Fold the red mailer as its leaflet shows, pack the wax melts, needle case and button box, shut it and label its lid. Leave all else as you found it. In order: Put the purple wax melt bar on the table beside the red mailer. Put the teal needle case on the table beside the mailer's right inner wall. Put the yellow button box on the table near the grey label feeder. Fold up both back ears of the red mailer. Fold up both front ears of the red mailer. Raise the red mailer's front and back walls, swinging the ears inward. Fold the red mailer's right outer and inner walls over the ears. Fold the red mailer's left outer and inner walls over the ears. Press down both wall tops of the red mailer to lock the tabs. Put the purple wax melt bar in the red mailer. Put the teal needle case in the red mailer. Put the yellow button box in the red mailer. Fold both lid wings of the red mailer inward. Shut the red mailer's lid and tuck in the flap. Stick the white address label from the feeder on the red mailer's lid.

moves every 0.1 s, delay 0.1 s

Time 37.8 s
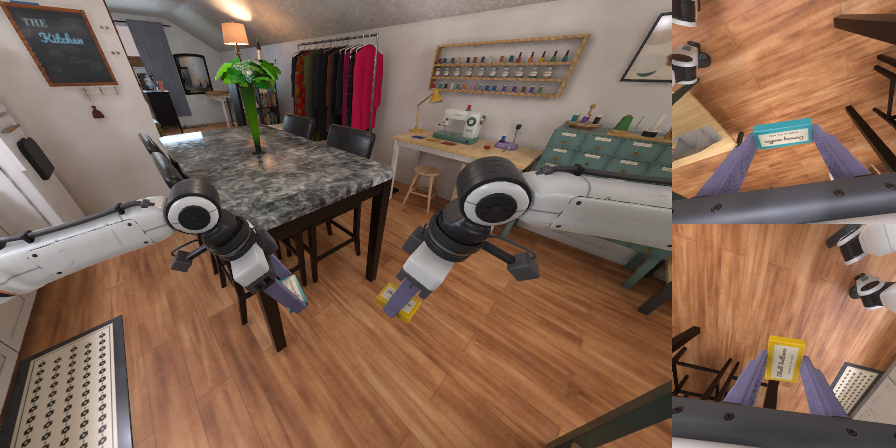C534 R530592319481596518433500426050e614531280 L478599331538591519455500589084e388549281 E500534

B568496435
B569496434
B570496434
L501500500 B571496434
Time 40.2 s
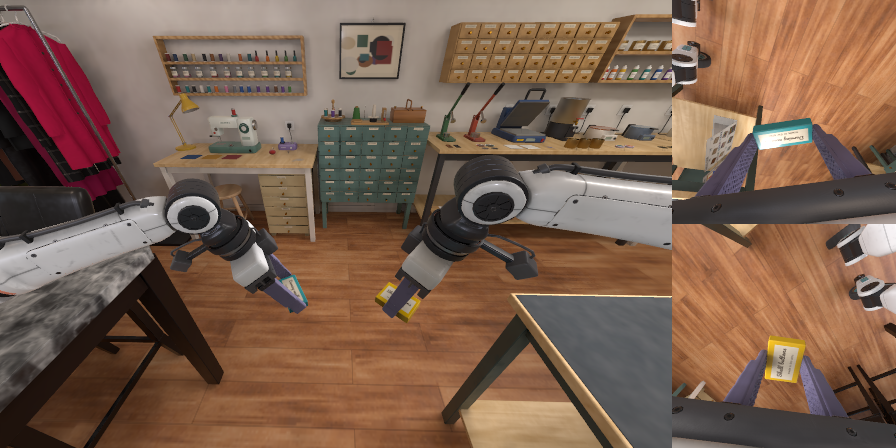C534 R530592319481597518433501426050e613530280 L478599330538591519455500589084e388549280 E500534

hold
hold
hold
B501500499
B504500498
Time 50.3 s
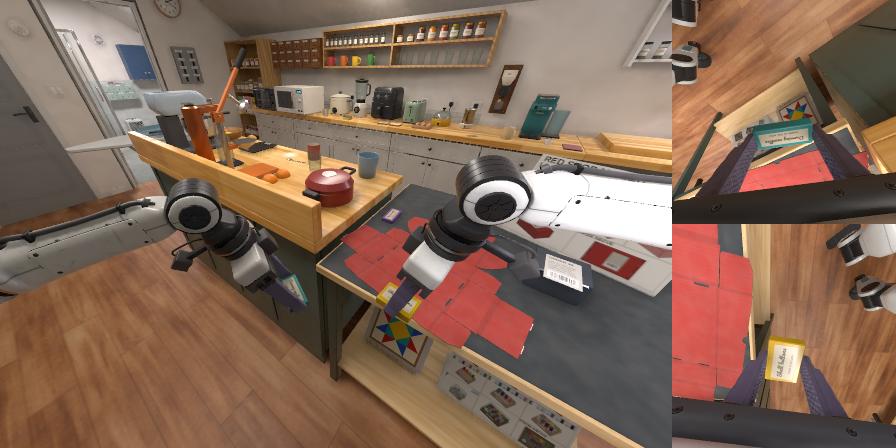C534 R531592319481597518433500426050e611530280 L478599330537591519455500589084e386549275 E500534

B538498433
B536498437
B534498440
B532498444
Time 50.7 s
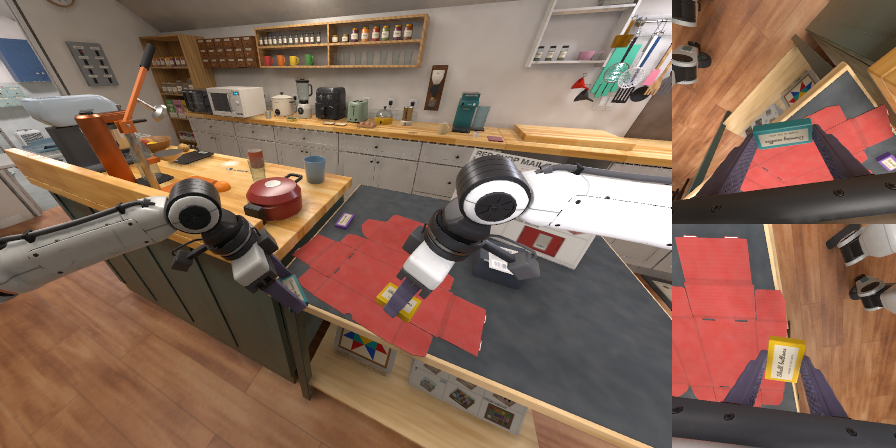C534 R531592319481597518433500426050e612530280 L478599330537591519455500589084e387549276 E500534

B529499448
B527499452
R499499499 B525499456
B522499461
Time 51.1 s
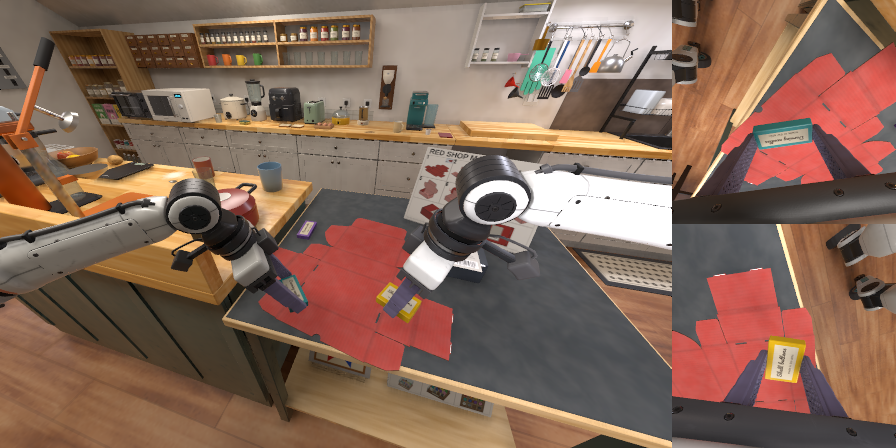C534 R531592319481597518433500426050e612530280 L478599330537591519455500589084e387549277 E500534

B519500466
L499499499 B517500470
R499500500 B514500475
B511500481
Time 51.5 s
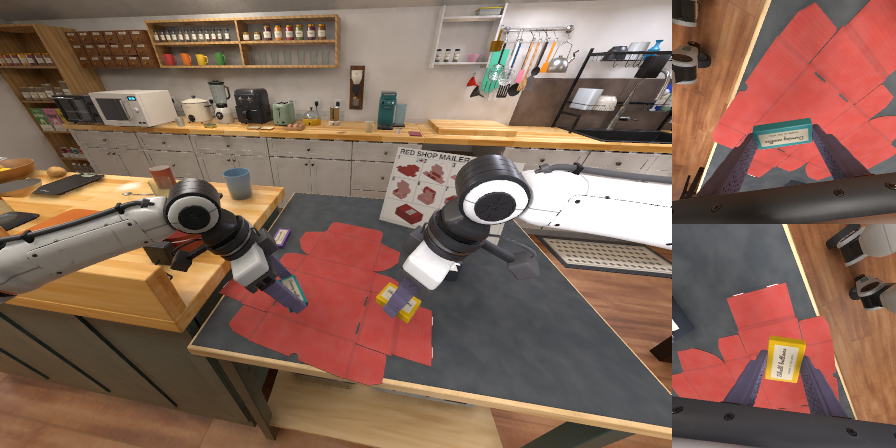C534 R530592319481597518433500426050e612530280 L478599330537591519455500589084e387549278 E500534

B508500486
L499500499 B505500491
B503500496
hold
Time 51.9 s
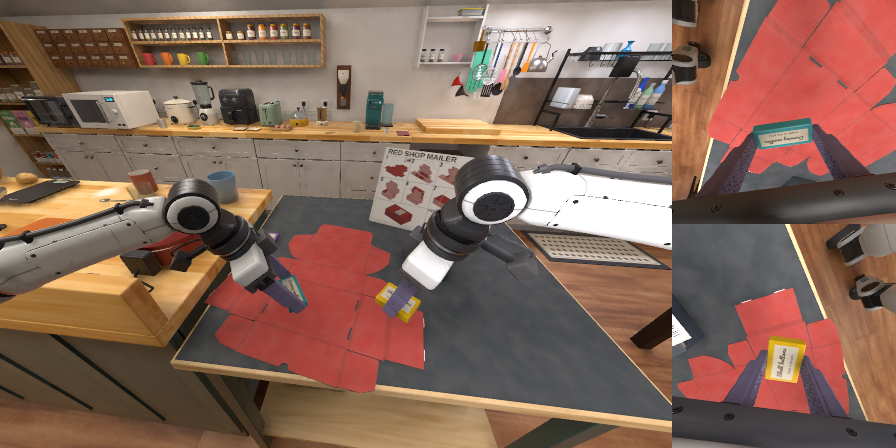C534 R530592319481597517433500426050e613530280 L478599330537591519455500589084e388549280 E500534

hold
hold
hold
B500500492
B500500477
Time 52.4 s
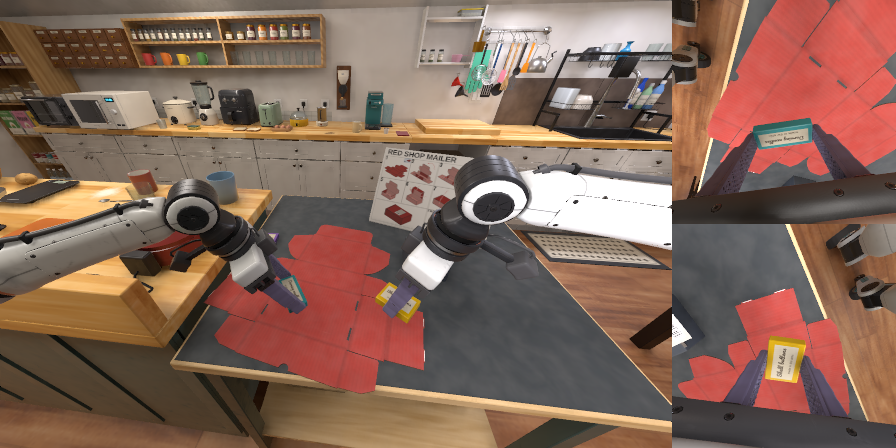C534 R530592319481597518433501426050e613530280 L478599330538591519455500589084e388549280 E500534

R501500500 L501500500 B500500466
B500500467
B500500479
hold
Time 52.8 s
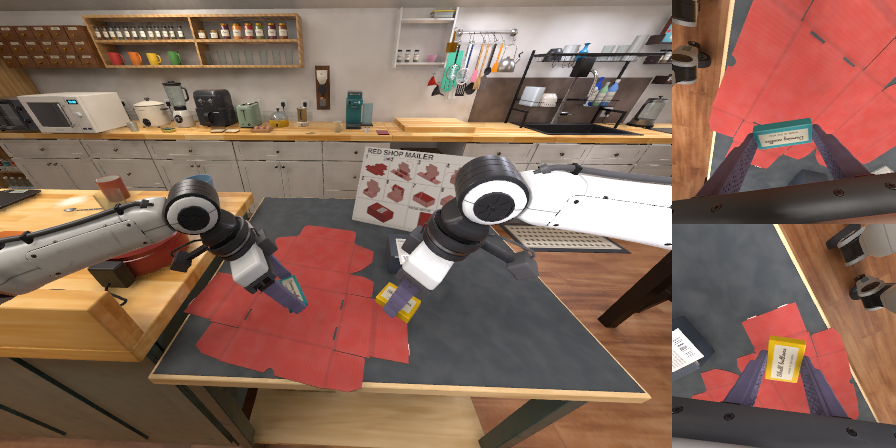C534 R530592319481597518433500426050e613530280 L478599330537591519455500589084e388549280 E500534

hold
hold
hold
R504501501500499500500 L504501499
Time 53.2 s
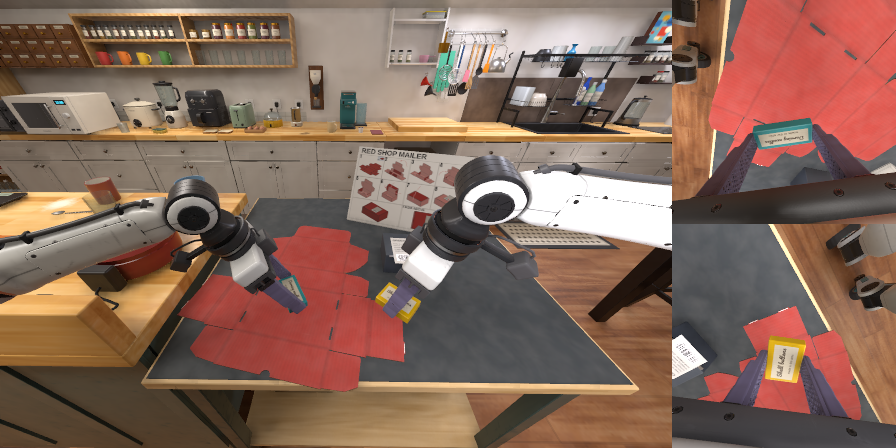C534 R530592319481597518433501426050e613530280 L478599330538591519455500589084e388549280 E500534

R524509507500495500500 L525504494500504500500
R547517512500490500500 L548508489500507500500
R558521515500488501500 L558510487500508500500
R558521515500488500500 L558510486500509500500
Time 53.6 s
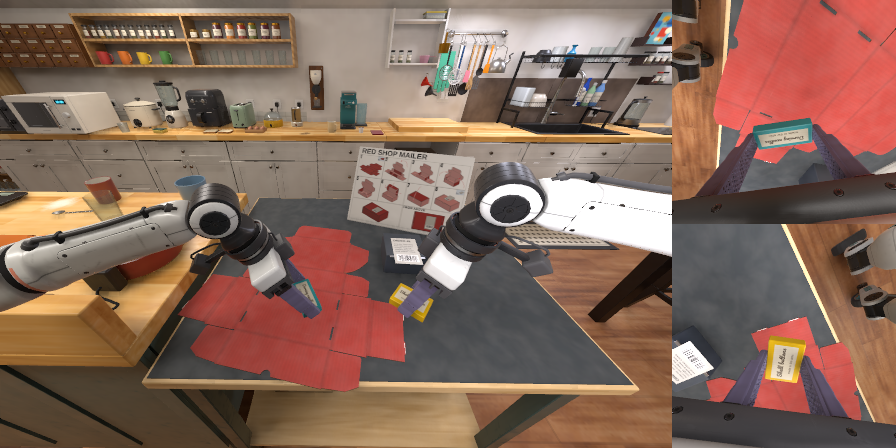C534 R541596322480597516439500421050e620534274 L489601328539591517460500591084e395550286 E500534

R556521514500488499500 L556510486500509500500e543504522
R556521515500488499500 L557509486501508499500e545502519
R557520515501488500500 L558509487501508499500
R556521515501488500500 L557510487500509500500
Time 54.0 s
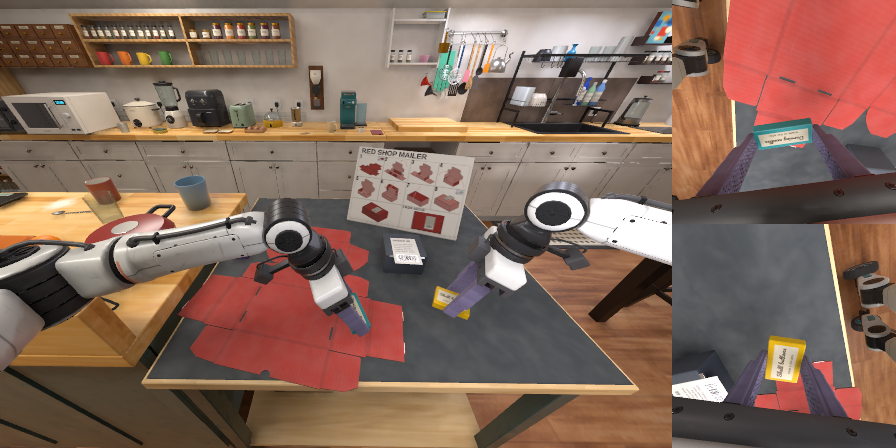C534 R567606328477597511455499411050e628540261 L514606322540591512472500596084e415552296 E500534

R552526514501489499500e503505495 L557509486500509500500
R545532512500490499500 L557509486500508499500
R527535507 L557509487500508499500
R508536502501498499518 L556511487501508499500
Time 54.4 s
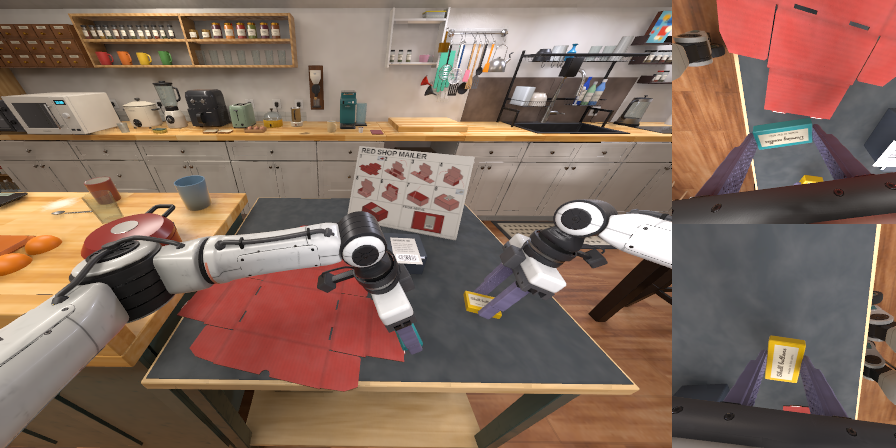C534 R590617334475596507471499404050e630543259 L540610315541591506485500599084e438555300 E500534

R500522500 L551517488501508499500e547506492
R499506500 L543524490501507499500e542507490
L525531494
R500500500 L508532499500501499517
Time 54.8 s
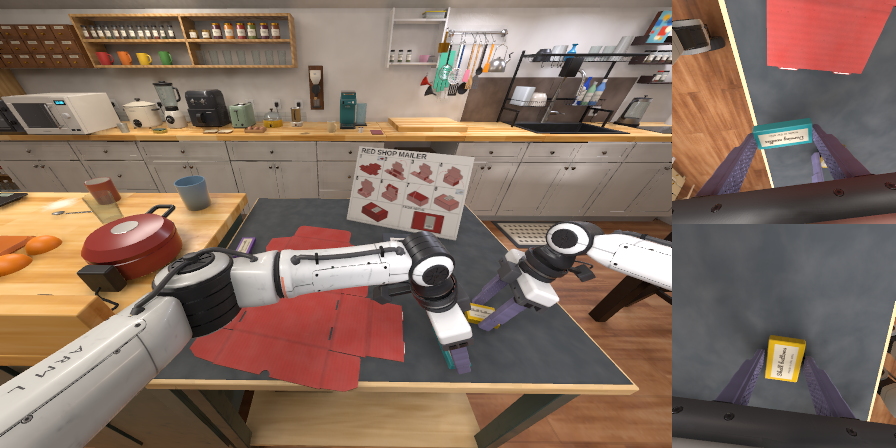C534 R592627335475597507472500404068e629546260 L563618310542591501498500600084e461557296 E500534

L500520501
hold
hold
L499500501
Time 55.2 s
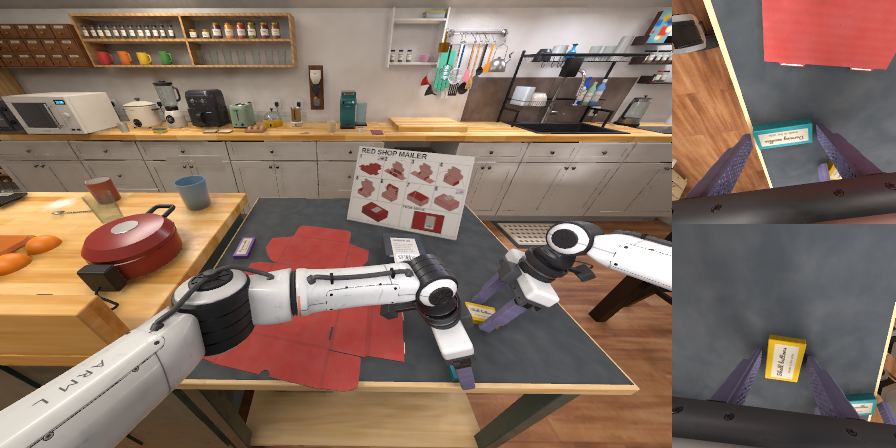C534 R592627335475597507472500404068e629546259 L565626309542591501499500600101e463562294 E500534

hold
hold
hold
R494481502499504500460 L489482505500497501460
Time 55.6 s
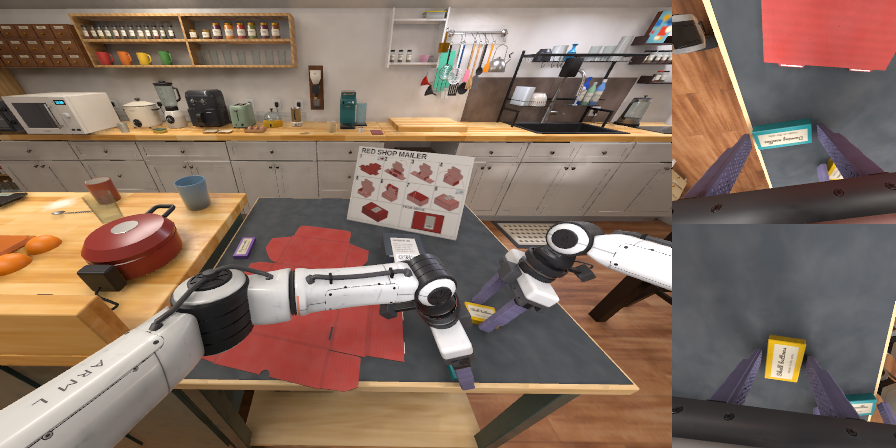C534 R592627335475597507472500404068e629546259 L565626309542591501499500600101e463562295 E500534

R487466504497508500460 L476466512499493502460
R479475506495513499460 L459474520499489503460
R472492508494518498500e488494520 L447492526498485504460e459490509
R470500510493519498460e485496523 L442500529498484504460
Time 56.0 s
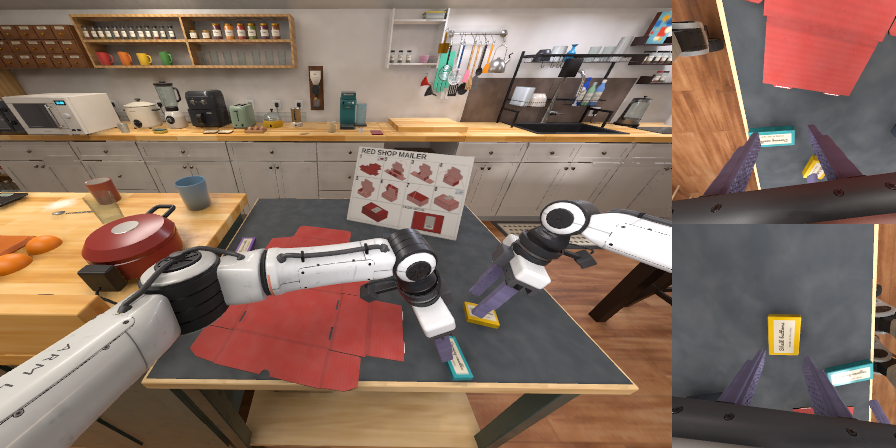C534 R585617337477597506457496410047e628543262 L551617316539592505485500599063e454557298 E500534

R470500509493519499464e484498523 L441501529498484504460
R470500508494520499500e484498521 L441501528498484504460
R470499509494520499500 L441500528497484505460
R470500509494520498500 L441499529498484505479
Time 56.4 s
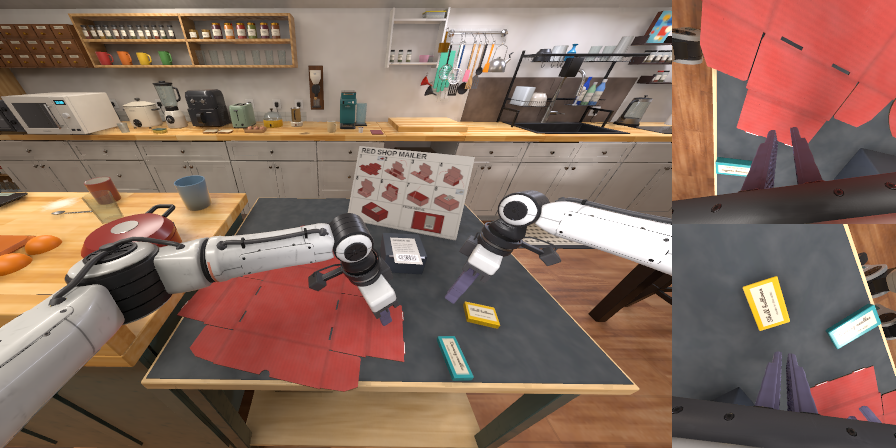C534 R571617341481598503432489428000e621542272 L525617329531594511461502592021e434555299 E500534

R470500509495520498500 L441500529498484504500
R470500509496520498500 L441500528498483504500
R470499509497520497500 L441500527498483504500e472493493
R470499510497520496500 L441499528498484503500e473492492
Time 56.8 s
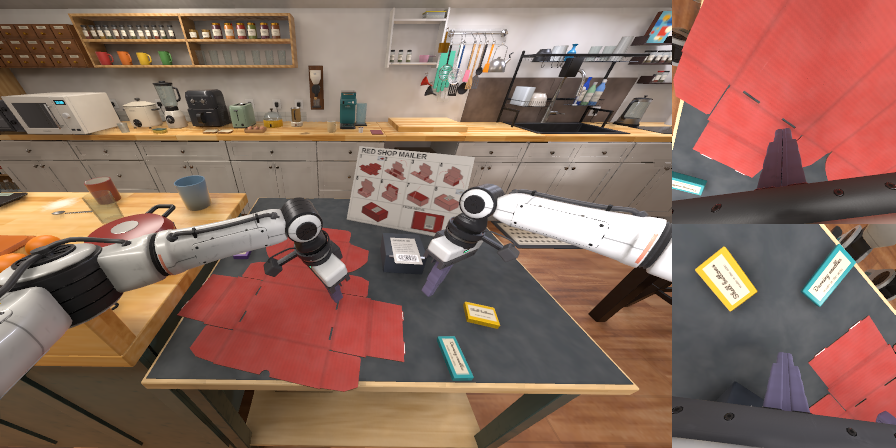C534 R558617345485599500413487453000e612542282 L499617342522596515439502579000e419554297 E500534

R470500510498520496500 L441500528498484502500e475495491
R471500509499520496500 L442500528499483502500e478496491
R471500509499520496500 L442499528499483502500
R471500510499521496500 L442499528498483502500
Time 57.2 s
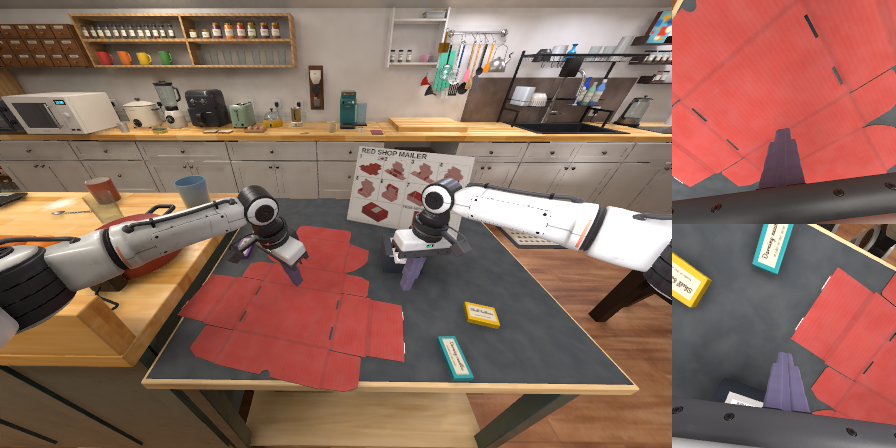C534 R545617349491600501402492482000e600540290 L472617354515597517420502560000e407551293 E500534

R470500510499521496500 L442500528498483502500
R470499509499520495500e463495514 L442500527499484502500e495499498
R473499508499518495500e463495511 L441499527499484502500e497494500
R484500505500511498500 L441500527499483502500e501493502
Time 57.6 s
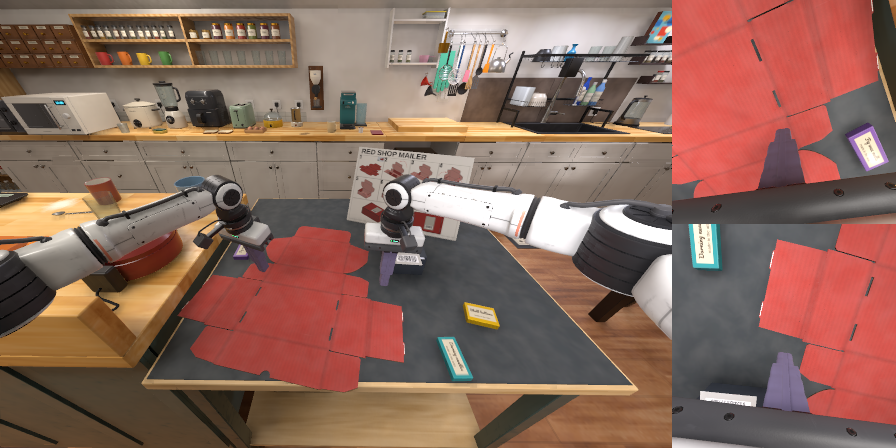C534 R531617353499600500401499514000e584540297 L446617367509598517408501538000e402551290 E500534

R495501502500504500500 L446499526499484502500e507496504
L469499515500490501500e506496505
L491499505e501499501
L499500501501500501500
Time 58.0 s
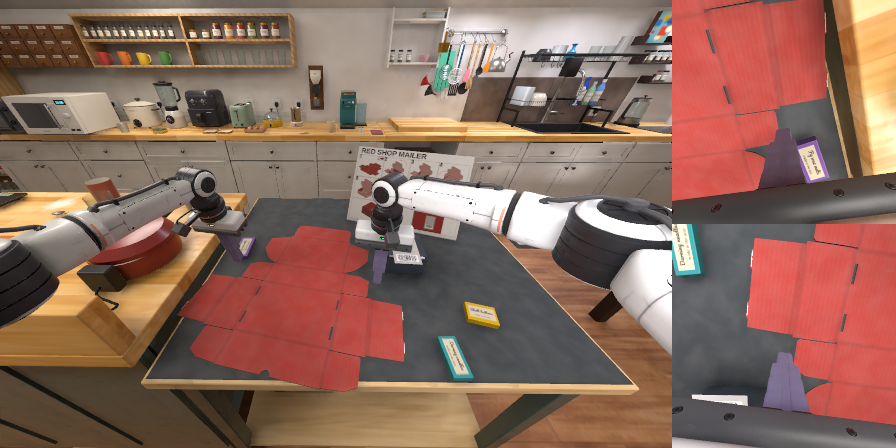C534 R529617354500600500402500521000e578539299 L428616375504599517402501520000e404548292 E500534

hold
hold
hold
R498515500 L500515501
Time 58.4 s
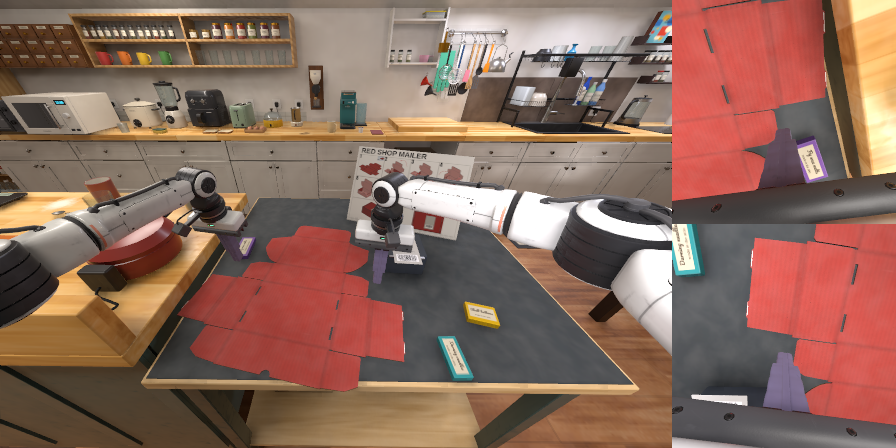C534 R529617354500600500402500521000e578539299 L428616375504598517402500520000e404548292 E500534

R497528501 L500528501
R497527501 L501527501
R499517500 L501517501
R501513500 L500513500
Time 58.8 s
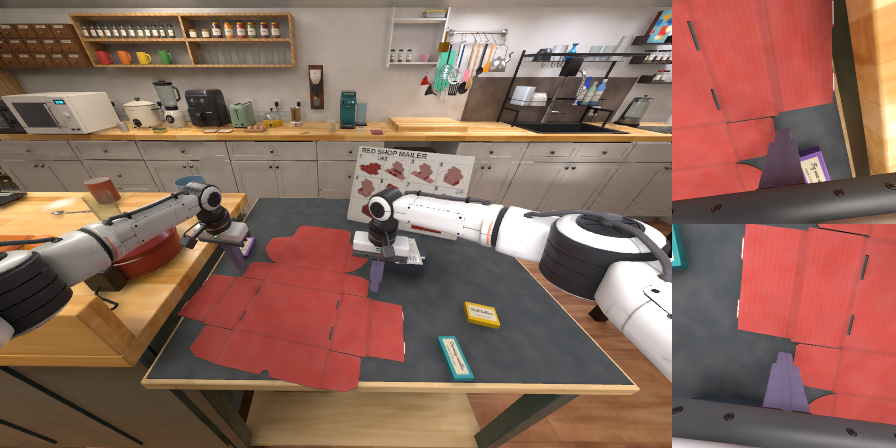C534 R528627355500600500402500521000e576544299 L428626376504598517402500520000e406552292 E500534

R500512500 L500511500
R499508500 L500508500
hold
hold
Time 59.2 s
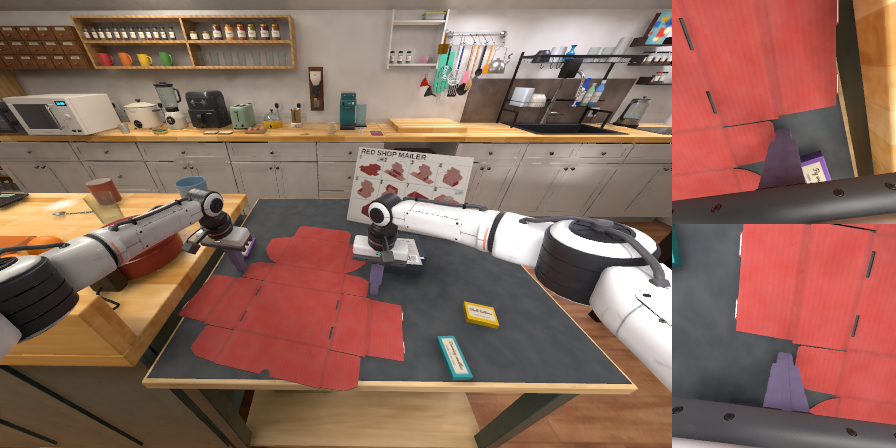C534 R528629355500600500402500521000e576546300 L428628377504598518402500520000e406554293 E500534

R498505500 L501503500
R496502501 L503500500
R495501501 L504499500
R494501501 L504499500
R495501501 L503499499
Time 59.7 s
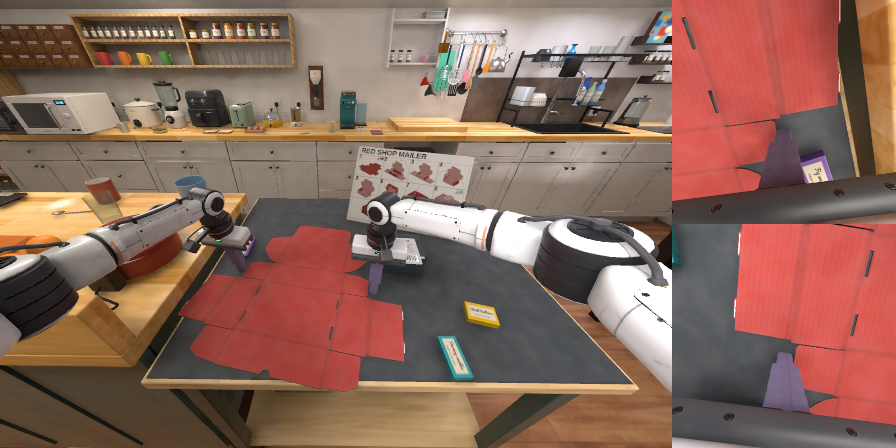C534 R527628355500600500402500521000e575546299 L429628376503598517402500520000e406554292 E500534

L503500497499500500500
R501501502500496500500 L505501489497497500500
R506501503500492501500 L508501479494493501500
R509501504500492501500 L511501474492492500500
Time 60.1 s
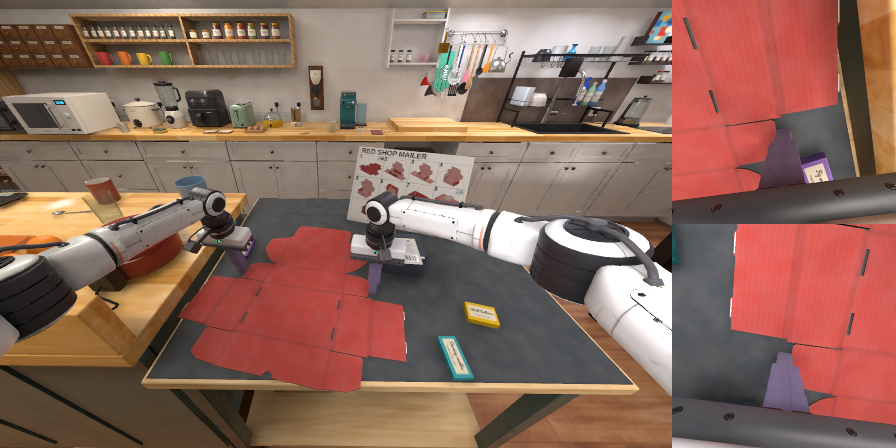C534 R527628356501600500402501518000e574546300 L429628374502599516402499518000e406554292 E500534

R509501504500492501500 L512501474492492500500e497497499
R508501504500491500500 L512501474492492499500e496497498
R507501503500492500500 L512501475492492499500
R504501502500495501500 L509501484494495499500
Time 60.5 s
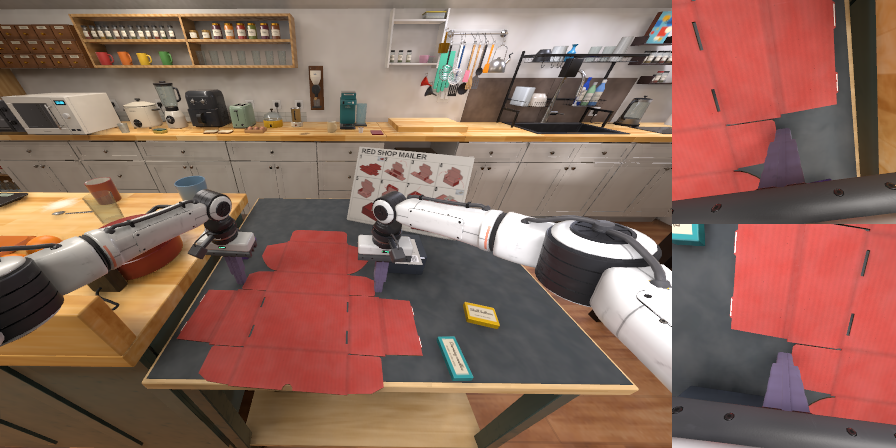C534 R531629357501600500400501505000e576546299 L432629363499600505400499505000e403553291 E500534

hold
hold
hold
R498493500 L506493500
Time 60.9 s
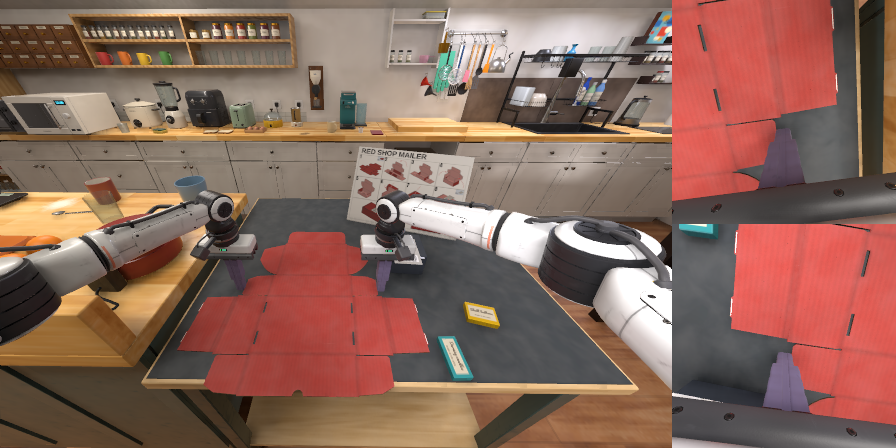C534 R533629358500600500400500501000e577546299 L433629359499600500400499501000e403553290 E500534

R496486499500501500500e502490499 L507485501500501499500
R492478499e500486500 L510478501
R490478499e498486500 L510479500
R499494499e503495499 L501495500
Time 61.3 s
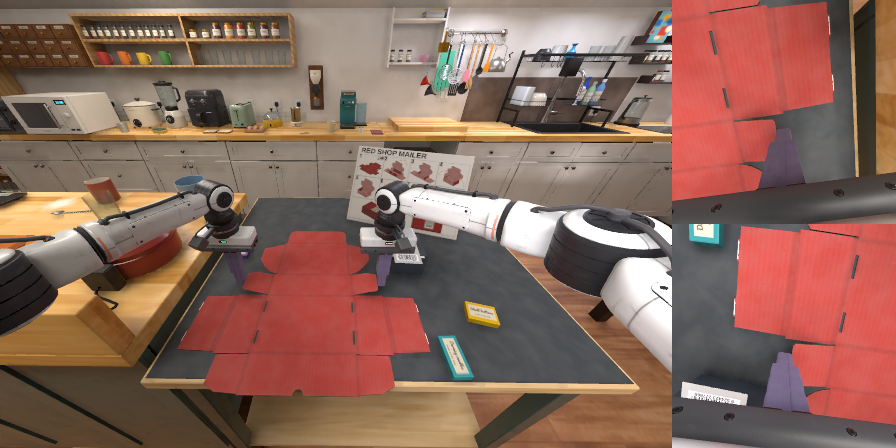C534 R532621357501600500400501502000e577542299 L435621359498600500400498501000e403550291 E500534

R510512499 L489513500
R511521500 L489521500
R503518501 L497518501
R497511500 L503511500
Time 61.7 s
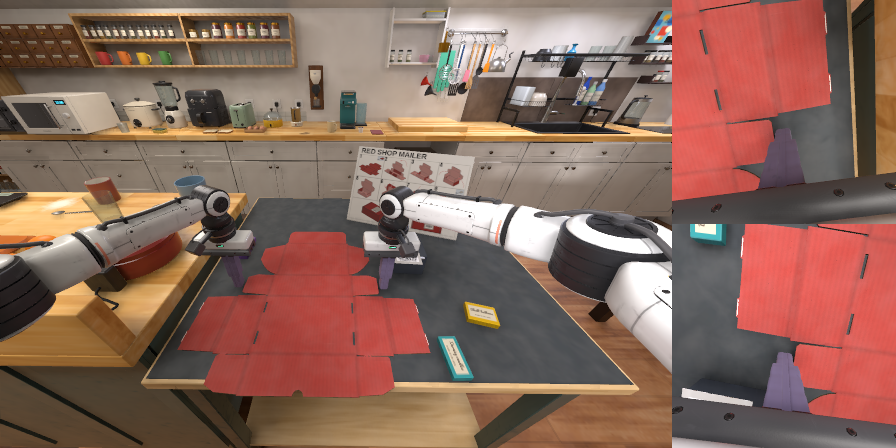C534 R534627357500600500400500502000e579544299 L432627359500600500400500502000e402552290 E500534

R493501500501500501500 L507502500500500498500
R491493500501500508500 L509492500500500492500
R492486500500500514500 L508486500500500486500
R489484499500500517500 L511485500500501483500
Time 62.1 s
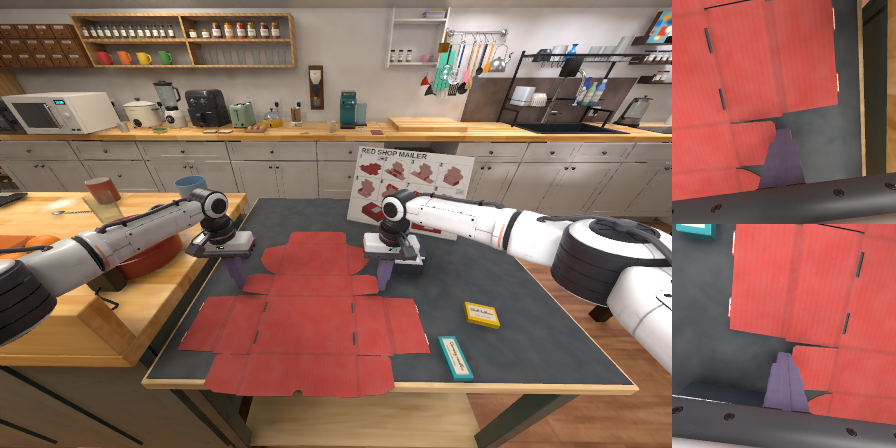C534 R532627357493600500400493502000e580545298 L434626359507600500400507501000e402554290 E500534

R486486499500500518500 L514486500500501483500
R481487500500500518500 L519487499500500483500
R475487500500499517500 L525487499500500483500
R466489500500499512500 L532490500499501488500e503501501
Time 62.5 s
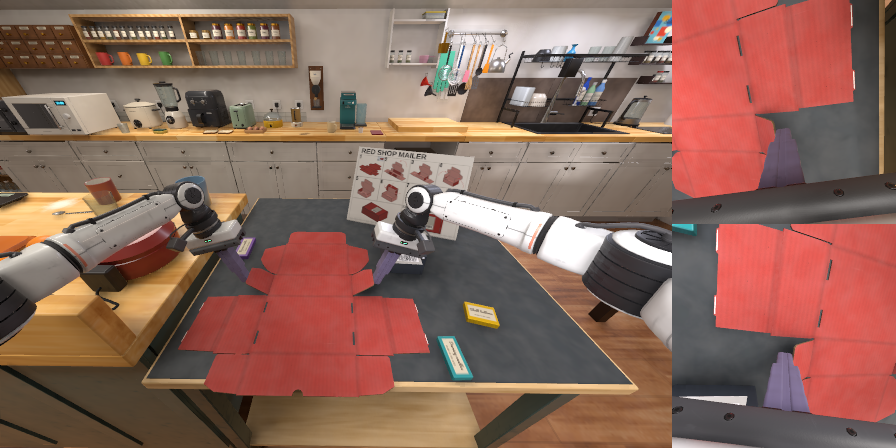C534 R527620358467595501406467502000e590547295 L440620359532595500405532502000e397555287 E500534

R464490501500500506500e487498505 L535490500500500494500e507498506
R462497500e479498508 L538497500500500497500e512501507
R463507501e475502506 L537508499
R470516501 L529516499
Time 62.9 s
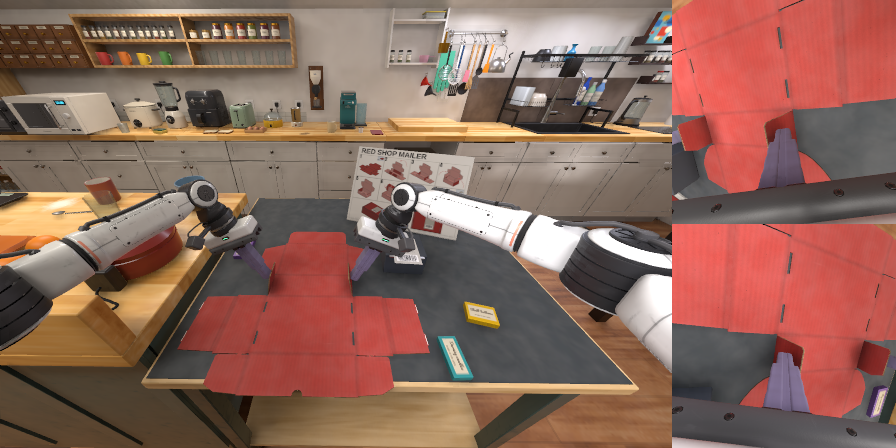C534 R511617358460592500408460501000e584548297 L456617359540591499409540502000e400555289 E500534

R479520501 L521520500
R487519500 L513519500
R492515500 L508515500
R496509500 L504508500
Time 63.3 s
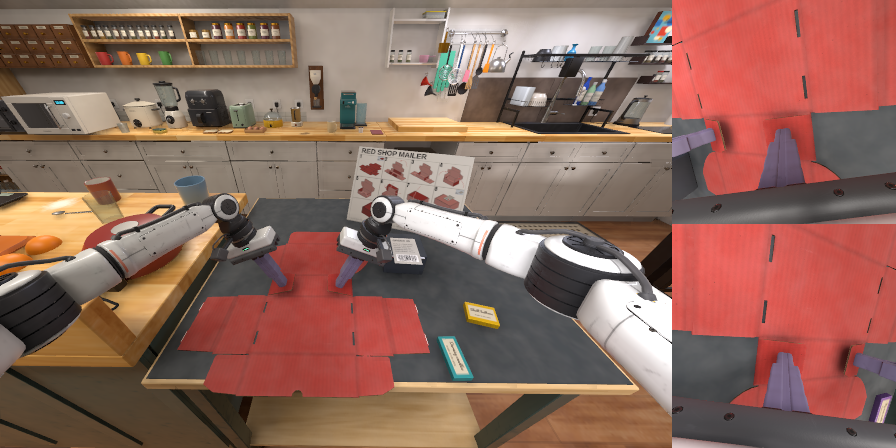C534 R502625358460592500408460502000e575552299 L464625358540591499409540502000e406559290 E500534

R498504500
R498504500500500501500 L501503500
hold
hold
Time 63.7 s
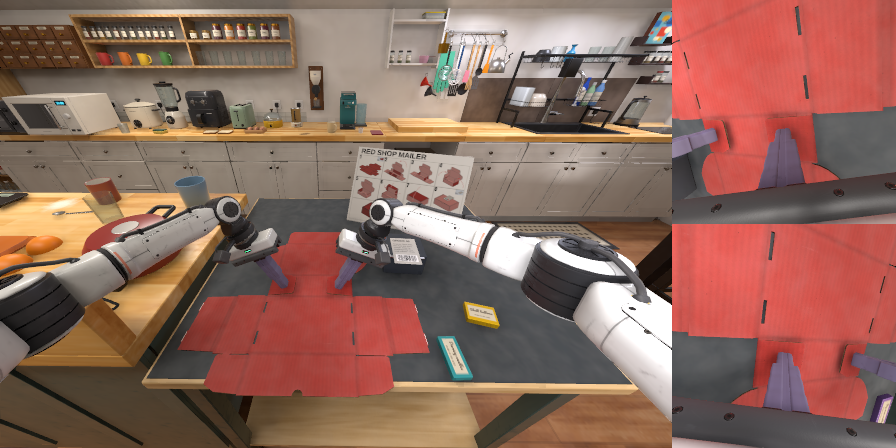C534 R502626358460591501409460501000e575553299 L465626359540592500408540502000e406560291 E500534

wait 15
R510487500 L489487500
R523472499500500500500 L476472500500500500500
R535473500500500497500 L466472501500500503500
R539485497500500493500e522484495 L462485499500500507500
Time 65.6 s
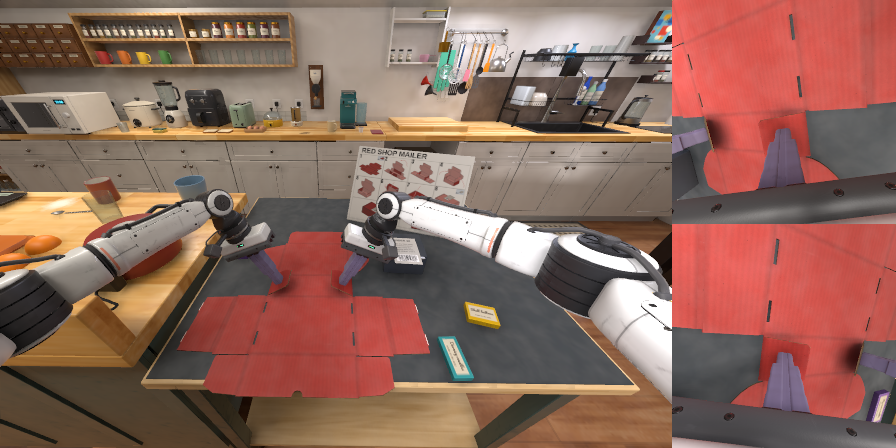C534 R507620357460591501409460502000e580550297 L460620358540591500409540502000e403557289 E500534

R534496491499500489500e516484496 L465496492500500511500e485488493
R527500482499500487500e512485497 L472501482500500514500
R522501469500500486500 L477500470500500514500
R519502458500500487500 L480502459500500512500
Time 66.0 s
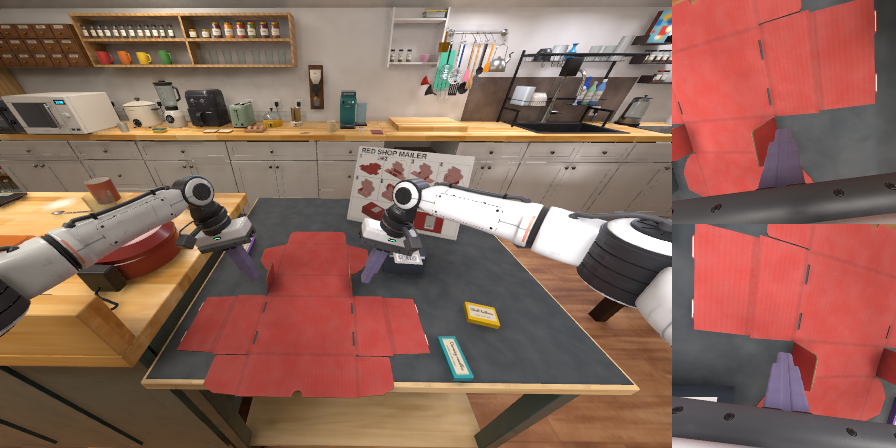C534 R522616353474596501404474502000e588543296 L445616354526597500403526502000e396552286 E500534

R516501454499500489500 L483502455500500510500
R514502453499500491500 L485502453499500509500
R511503453499500493500e517491491 L488503453499500507500e477494476
R508504453499500495500e514493492 L490504452499500505500
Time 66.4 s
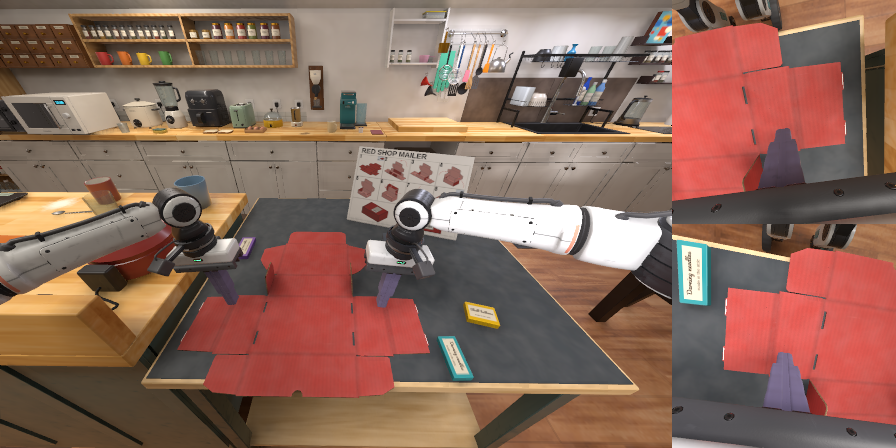C534 R529617334491600501400491502000e598539292 L437617335509600501400509502000e384551276 E500534

R506503453499500496500e513497492 L492504452499500504500
R506505453499500496500e511498493 L493506454499500503500
R506512458498500496500e506502496 L494513458498500503500
R504519466e503507498 L495519465499500502500
